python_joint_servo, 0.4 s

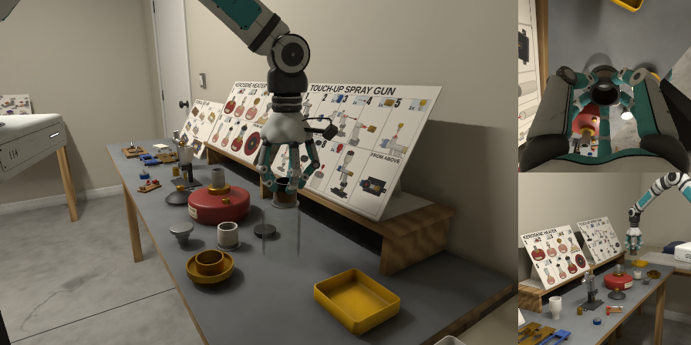R joints 5 40 90 0 50 -168, 649 -49 184, -1 0 -100, -95 30 1, 43, tips 0 -30 146, 28 -9 147, 18 23 146, -17 24 146, -27 -9 146. Torso joints 779. Camera 454 -646 402, 22 93 -30, 97 -23 -1
arm.servo_j([0.087, 0.702, 1.575, 0.005, 0.868, -2.929])
arm.gripper.move(0.043)
arm.move_thumb(0.000, -0.030, 0.146)
arm.move_index(0.028, -0.009, 0.147)
arm.move_middle(0.018, 0.023, 0.146)
arm.move_ring(-0.017, 0.024, 0.146)
arm.move_little(-0.027, -0.009, 0.146)
torso.move(0.779)

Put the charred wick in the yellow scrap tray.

arm.servo_j([0.220, 0.867, 1.350, 0.001, 0.927, -2.934])
arm.gripper.move(0.028)
arm.move_thumb(0.000, -0.018, 0.141)
arm.move_index(0.010, -0.003, 0.138)
arm.move_middle(0.006, 0.009, 0.137)
arm.move_ring(-0.005, 0.009, 0.137)
arm.move_little(-0.011, -0.003, 0.138)
